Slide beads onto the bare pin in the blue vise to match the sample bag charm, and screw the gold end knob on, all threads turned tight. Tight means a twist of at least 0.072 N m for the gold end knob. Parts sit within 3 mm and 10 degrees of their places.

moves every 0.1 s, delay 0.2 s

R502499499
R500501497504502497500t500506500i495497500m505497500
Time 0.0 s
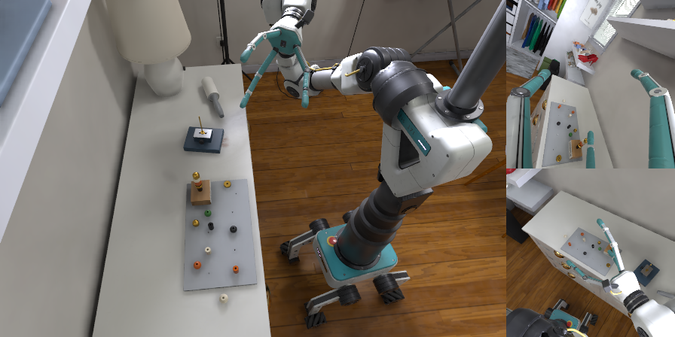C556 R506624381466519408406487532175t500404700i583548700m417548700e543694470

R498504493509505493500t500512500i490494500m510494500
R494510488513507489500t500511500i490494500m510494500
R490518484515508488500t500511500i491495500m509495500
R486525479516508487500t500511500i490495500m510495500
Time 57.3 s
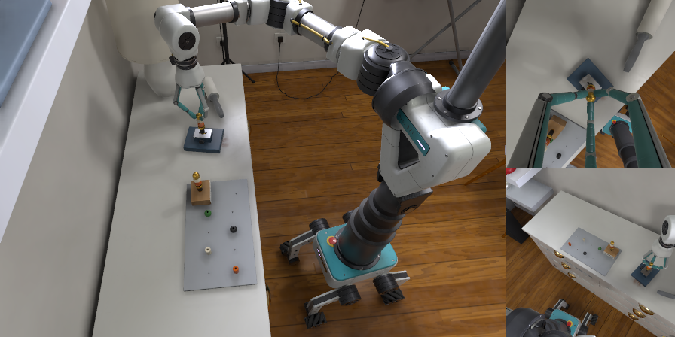C556 R454690425500600500600500510014t500488699i512506699m488507699e521633482

R503499499500567500500
R503499499500567500500
R503499499500567500500e500499500
R502499499501567500500
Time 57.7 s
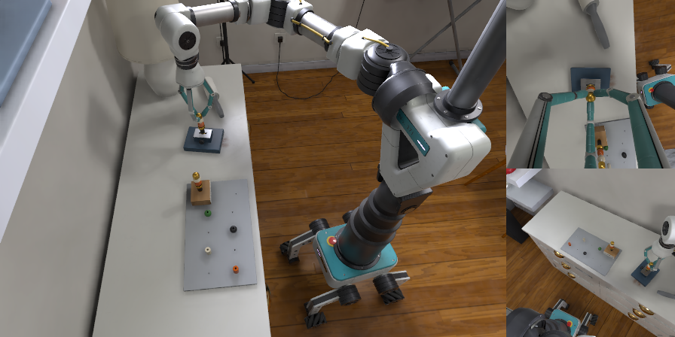C556 R454690426500600500575500434014t500487699i511506699m488507699e521633482

R502499499500567500500
R502499498500567500500
R502499498500567500500
R502499498500563500500
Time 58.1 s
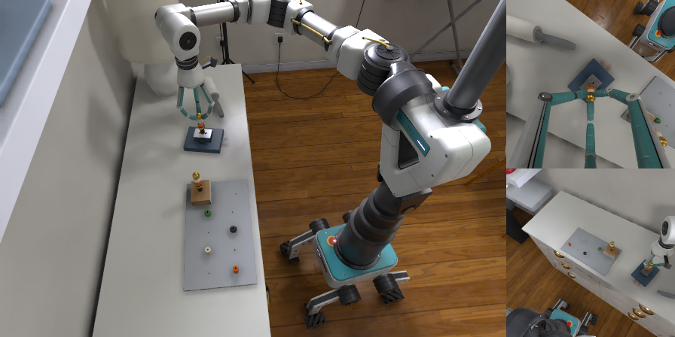C556 R454690426500600500503500400014t500488699i511506699m487507699e521632482

R502499499500544500500
hold
R501499499500507500500
hold
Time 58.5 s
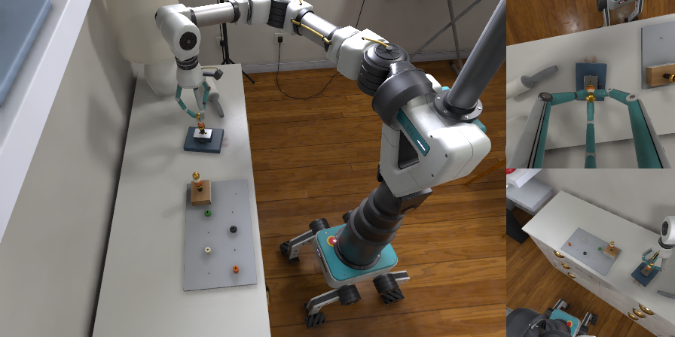C556 R455690425500600500441500419014t500488699i511507699m487507699e521633482

hold
R501499499500497500500t499508497i491496497m512492495
R501499499500491500500t500503499i497499499m504497499
R501499499500473500500t500499500i501500500m499500500e500497500
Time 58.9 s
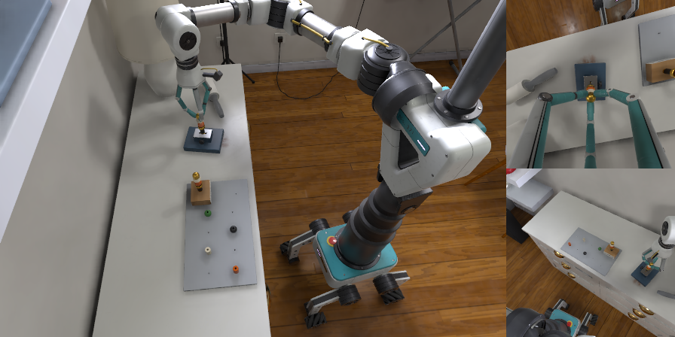C556 R454690425500600500439500421014t500488699i511507699m487507699e521633482

R501499499500453500500t500499500i501500500m499501500
R501499499500440500500t500499500i502501500m499501500
R501499499500435500500t500498500i502501500m499502500
R501498499500434500500t500497500i503502500m498502500
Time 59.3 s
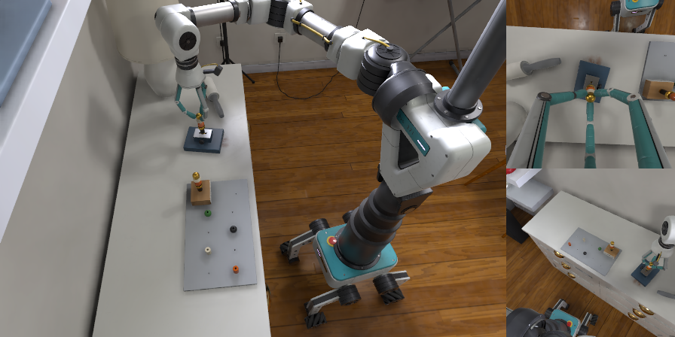C556 R455690425500600500472500404018t500486699i512507699m485507699e521632482

R502498499500433500500
R502499499500434500500t500498500i502501500m499500500
R501499499500434500500t500498500i502501500e500498500
R501498499500434500500m500501500
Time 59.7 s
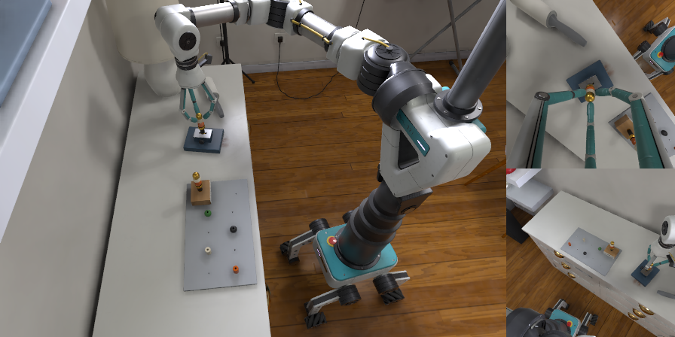C556 R455690425501600500550500413024t500482699i515509699m483509699e521633482

R501498499500433500500m500501500
R502499499500433500500
R501499499500433500500
R501498499500434500500
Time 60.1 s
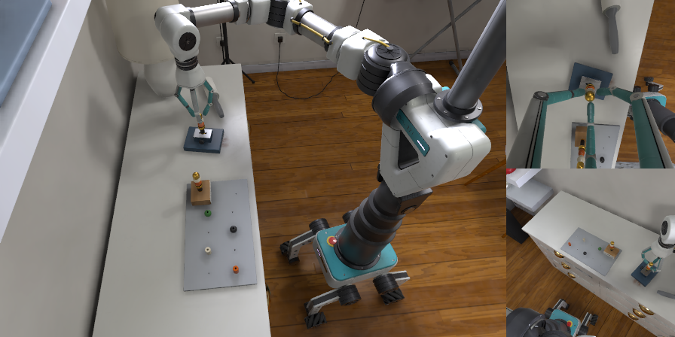C556 R454690425501600500597500476026t500481699i517510699m483510699e521632482

R501498499500434500500
R501499500499434500500e503498502
R501499499499433500500
R501498500500433500500
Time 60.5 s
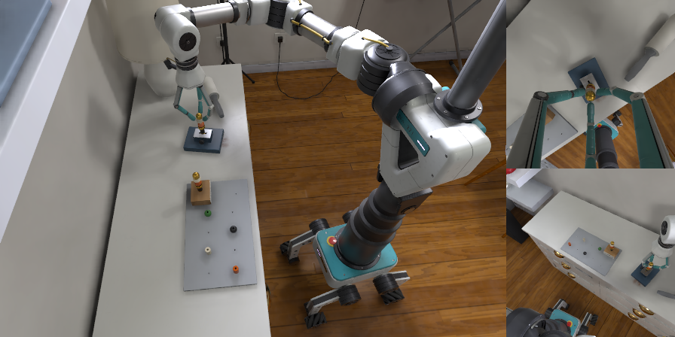C556 R454690425500600501584499554027t500481699i517510699m483510699e521633482

R502499499500434500500
R501499499500434500500
R501498499500434500500
R501498499500433500500
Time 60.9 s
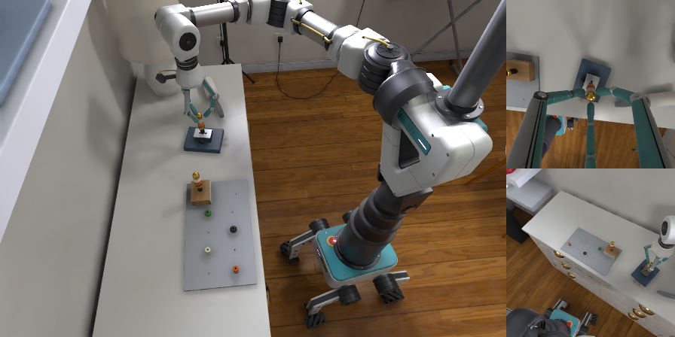C556 R454690425500600500519500598027t500481699i517510699m483510699e521632482

R501498499500433500500
R501499499500434500500e502498502
R502499499500434500500
R502498499500434500500
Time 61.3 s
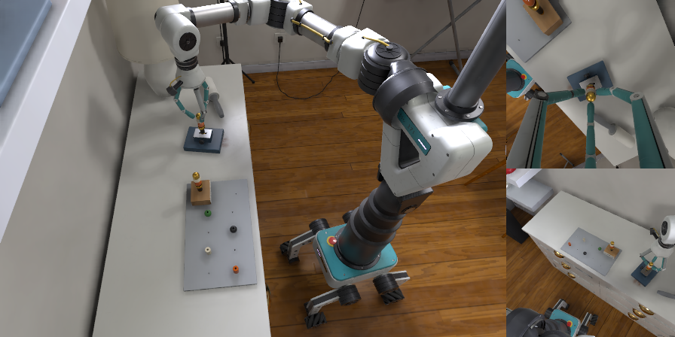C556 R454690425500600500442500581027t500481699i517510699m483510699e521633482

R501498499500433500500
R501499500500433499500
R501499500500437499500
R501499499500456500500
